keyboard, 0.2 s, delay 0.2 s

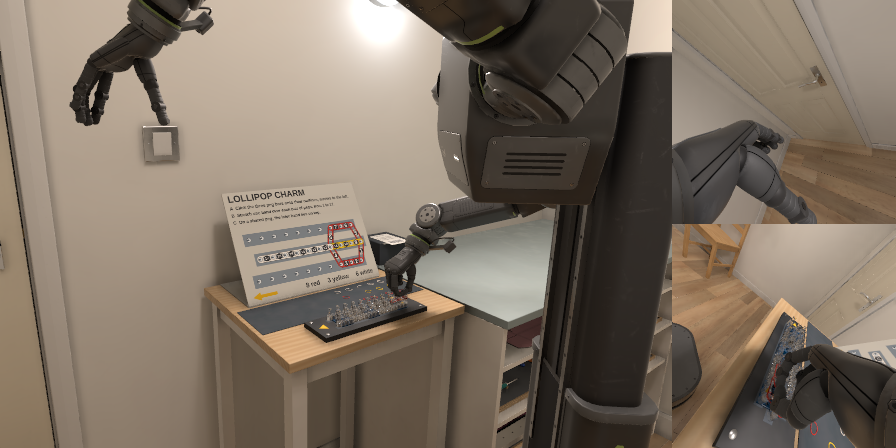R 161 425 1049, 0 100 0, -90 0 -44, 0, tips 18 35 92, 21 43 92, 6 37 54, -8 36 48, -18 35 44. L -281 6 635, 0 100 0, 100 0 -8, 81, tips 13 10 103, 18 -89 104, 3 -89 105, -11 -90 102, -24 -88 86. Base. Camera 466, 0 23 97, 100 -1 0

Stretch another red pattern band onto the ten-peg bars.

R> f1 s2 e1 thumb 0 -3 1 index 0 2 1 middle 0 0 2 ring 0 -1 1
